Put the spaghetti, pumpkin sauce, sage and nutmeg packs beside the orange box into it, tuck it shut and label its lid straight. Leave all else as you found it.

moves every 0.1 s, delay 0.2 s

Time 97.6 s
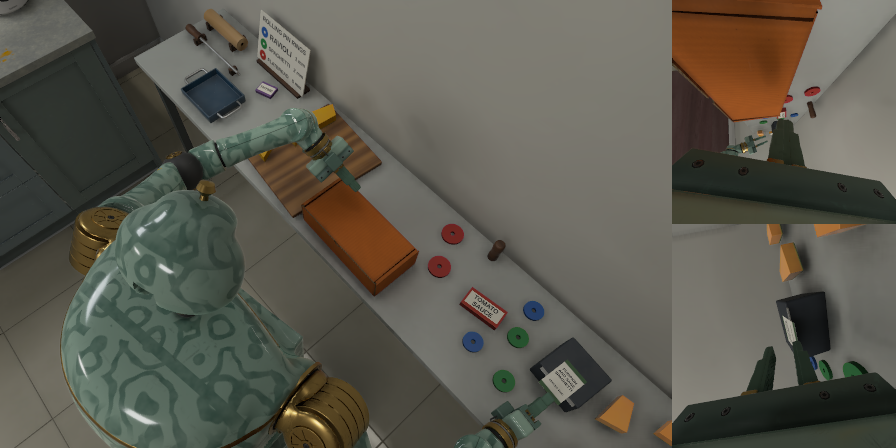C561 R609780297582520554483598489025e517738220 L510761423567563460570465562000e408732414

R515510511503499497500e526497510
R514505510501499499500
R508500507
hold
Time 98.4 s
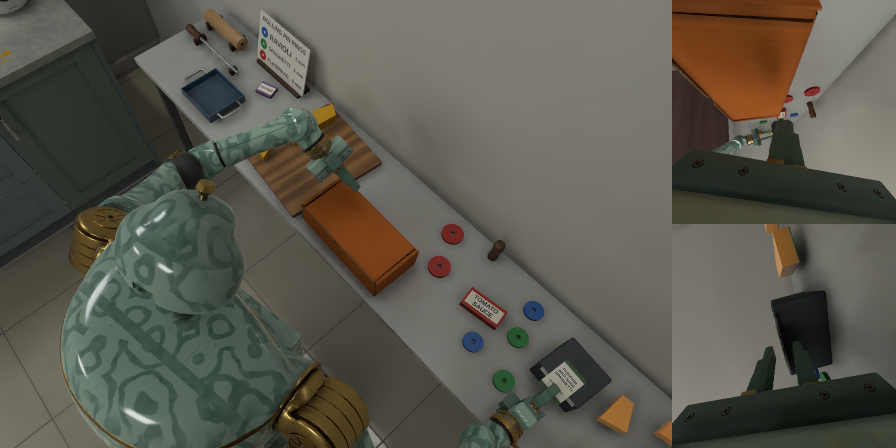C561 R616786303583512555490599493022e520749232 L509761423567562460570465562000e408732414

hold
hold
hold
R498495499
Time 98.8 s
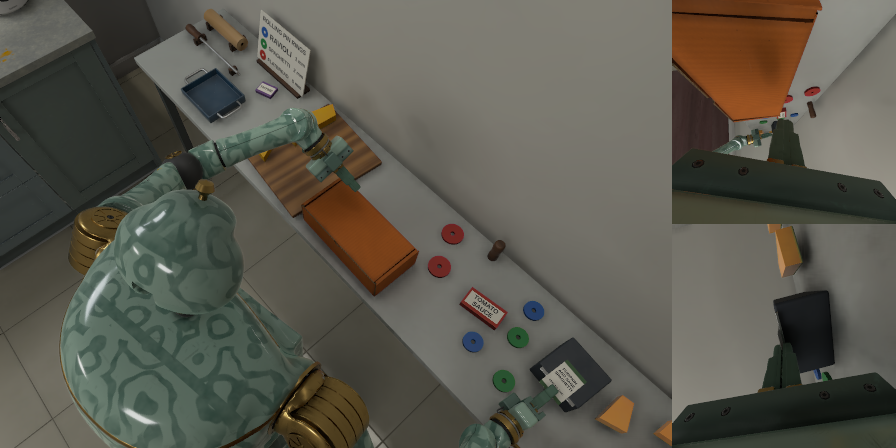C561 R617786303583511555491599493000e520748232 L509761423567562460570465562000e408732414

R495488497
R493480496
R492477495e474512503
R490475501e490496490
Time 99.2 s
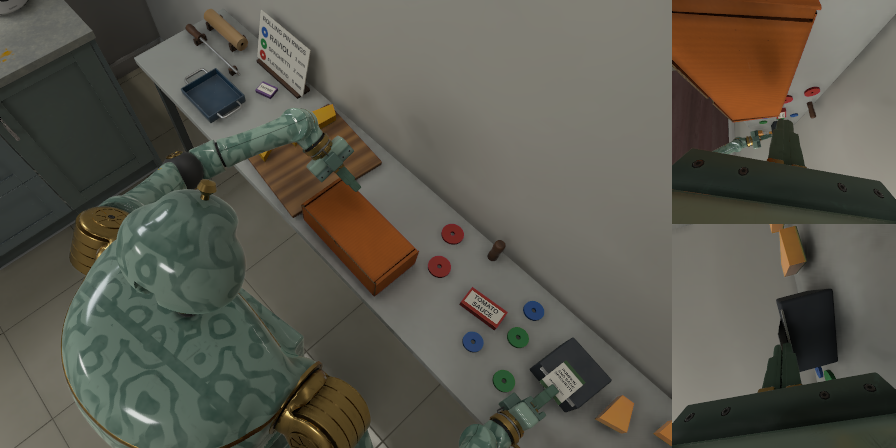C561 R615783302583512555490599493000e517749231 L510762423567562460570465562000e408732414

R482475510500499502500e518469471
R475480519500497506500e533456468
R468486529499496508500e534462481
R465488537498496509500
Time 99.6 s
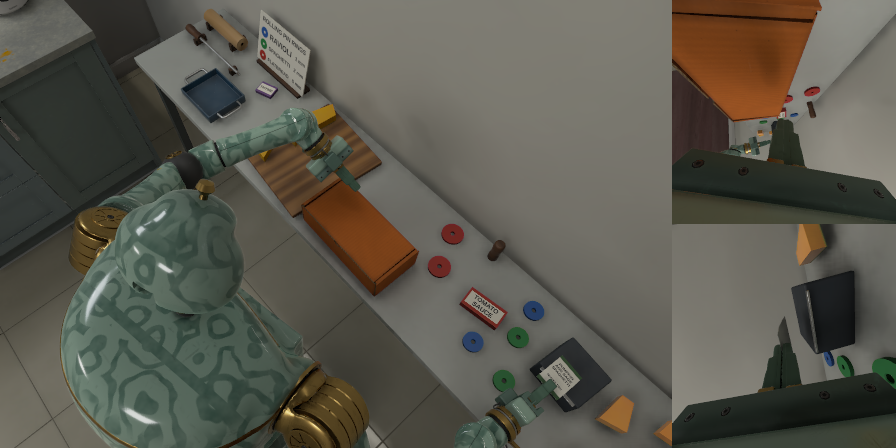C561 R609772305582514556488599493000e515746226 L510761423567562460570465562000e408732414

R465488540497496509500
R465487540496496509500
R465486540495495509500
R465486540494495509500
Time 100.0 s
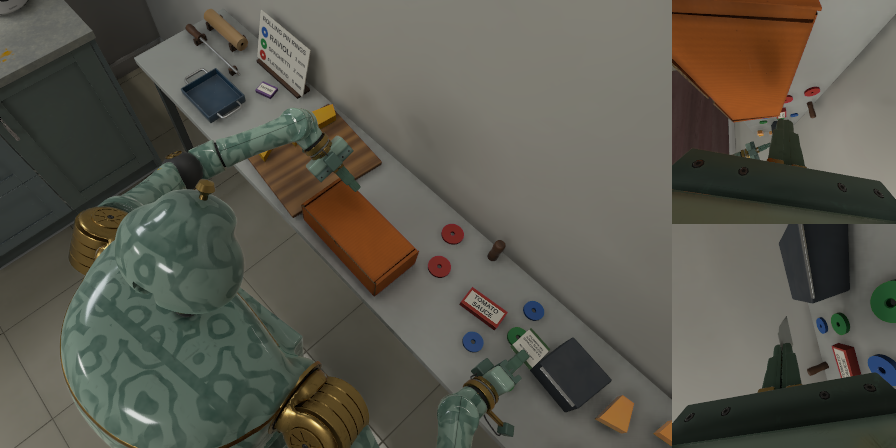C561 R595767320576526560476596489000e530732222 L509762424567562460570465562000e408732414

R465485540493496509500
R465485540492496508500
R464485540492496507500
R463486540492496506500e504533548
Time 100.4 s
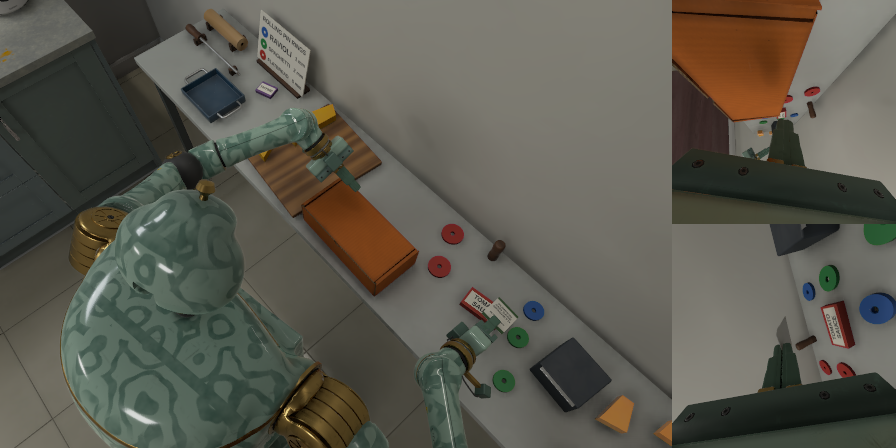C561 R580761337569541560465591479000e543729231 L510762423567563460570465562000e408732414

R462488540492496505500e498536554
R461490539493497504500
R460492538494498502500
R459495537495498500500
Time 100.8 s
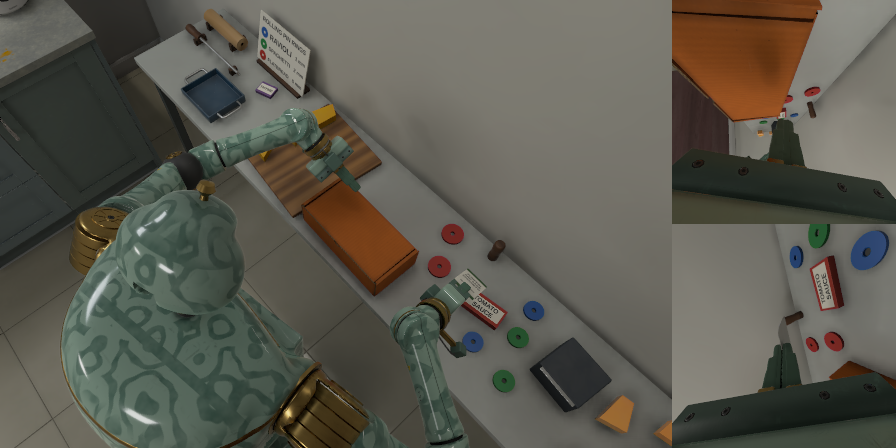C561 R565756354562553558459585467000e546741250 L510762423567563460570465562000e408732414

R458498536497499498500
R458501533499500497500
R457505532502500496500
R457508531504500495500
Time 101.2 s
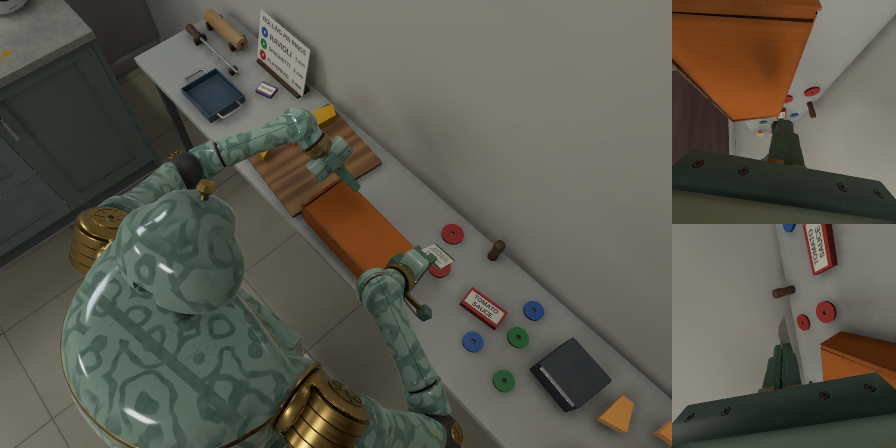C561 R548755371562556556460583461000e542750276 L510762424567563460570465562000e408732414

R457511529505501493500
R457513527506501492500
R456515527508501491500e464510522
R457515526510501491500e466507521
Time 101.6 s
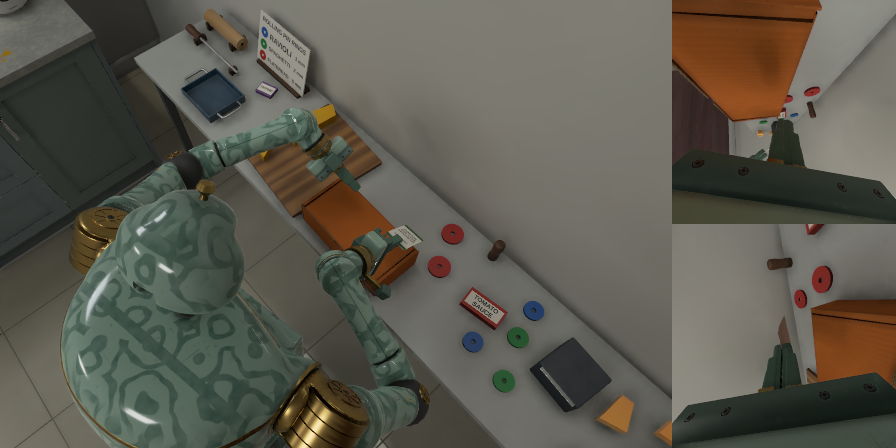C561 R530759384567547558468588465000e530756293 L510762424567563460570465562000e408732414

R458517524511501490500e467505520
R460518521511501491500e468503518
R468515517509501493500e473501516
R478510511506500495500
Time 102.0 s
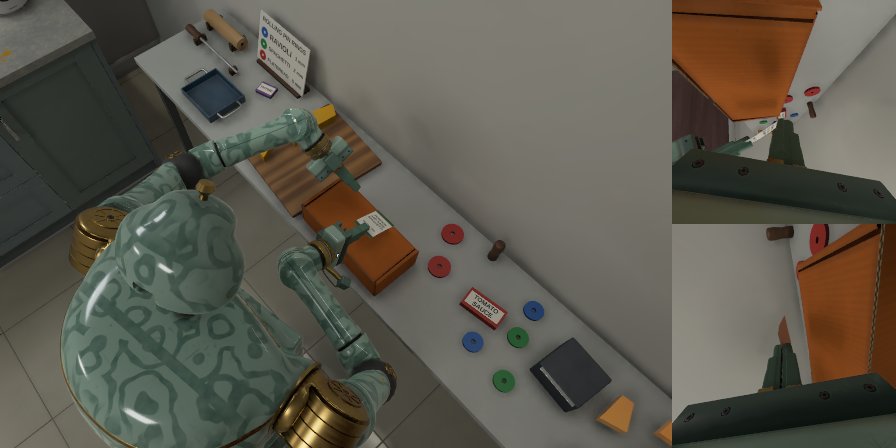C561 R512766395574528562481596479000e515760302 L510762423567562460570465562000e408732414

R489505505503500497500
R497502501
hold
hold
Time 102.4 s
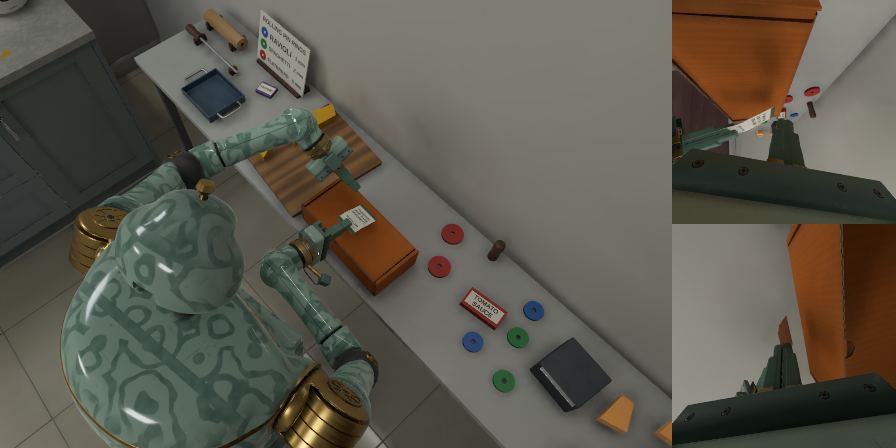C561 R504769400576518563487598487000e506760308 L509762424567562460570465562000e408732414

hold
R502513499 L509504489
R503525499 L518509478
R503526499 L523519471
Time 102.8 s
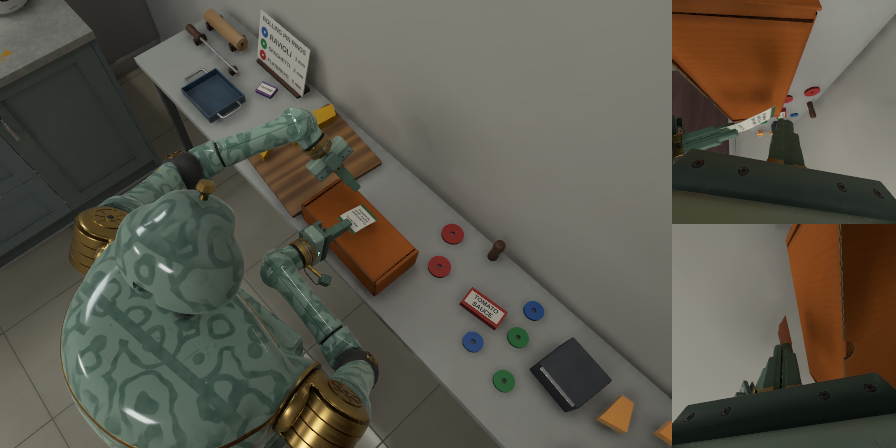C561 R504770400576519563487598487000e506760308 L510762423567562460570465562000e408732414

R502520499500500501500 L522527472
R500512500 L516530480
L508526490
L502520496
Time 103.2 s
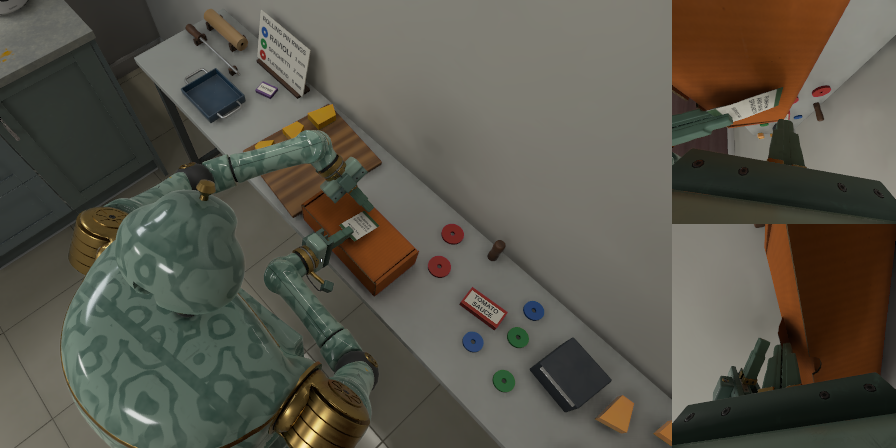C561 R505780399576519563487598486000e506760307 L519771412567562460570465562000e414737409

L500513499
L500506500
hold
hold
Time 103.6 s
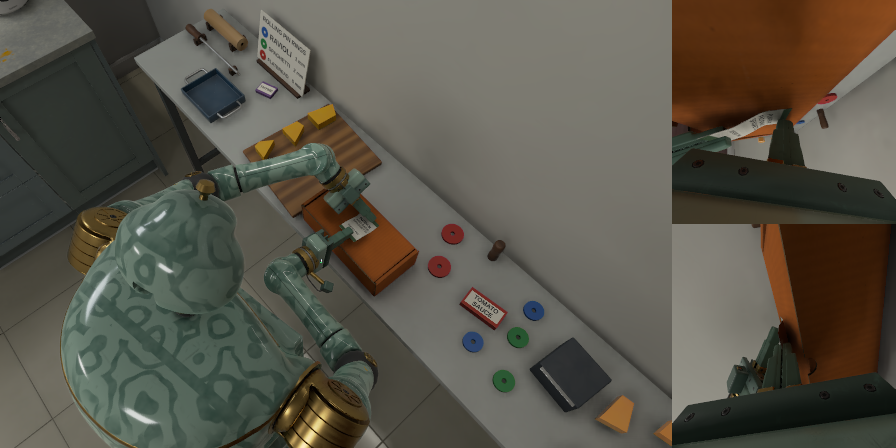C561 R505780399576519563486598486000e505760307 L520778411567562460570465562000e416740405

R499497499500500500510 L500502500
R499496499500500500512 L500503500
hold
R499499499
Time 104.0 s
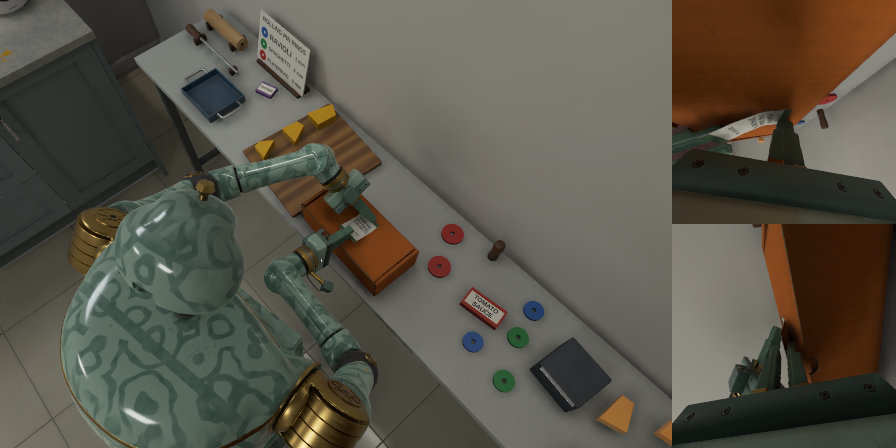C561 R505780399575519563486598486012e506760307 L520778411567562460570465562000e416740405

R493499494500499500500
R487499489500497500500e501503492
R487501488499491500500e512502488
R490502491498486501500
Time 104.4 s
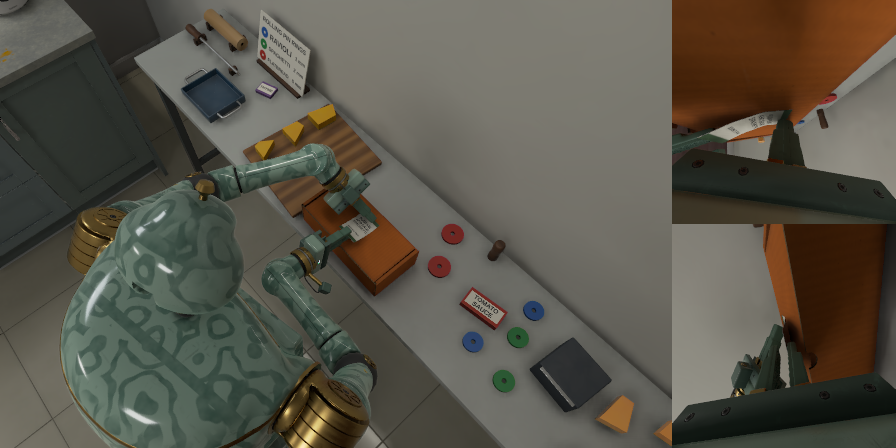C561 R503779398575519564486598486012e505761306 L520779411567562460570465562000e416740405

R492503492498483501500
R491503493499482501500
R490502492498482501500
R490502492498482501500
